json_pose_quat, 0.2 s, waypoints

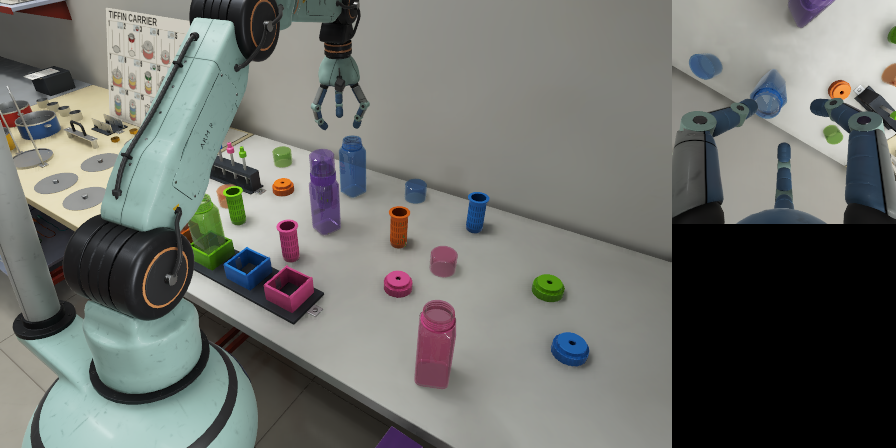R 604 114 205, -1 1 -100, -12 99 1, 68, tips 0 -42 146, 36 21 146, -36 21 146. Base. Camera -244 -507 671, 64 49 -59, 58 -81 -5
{"arm": {"position": [0.604, 0.114, 0.205], "rotation": [0.004, 0.061, -0.998, -0.006], "gripper": 0.068, "thumb": [0.000, -0.042, 0.146], "index": [0.036, 0.021, 0.146], "middle": [-0.036, 0.021, 0.146]}, "base": [0.000, 0.000, 0.000]}

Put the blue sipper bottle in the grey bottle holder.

{"arm": {"position": [0.624, 0.092, 0.191], "rotation": [0.001, 0.061, -0.998, -0.004], "thumb": [0.000, -0.041, 0.146], "index": [0.037, 0.021, 0.146]}}
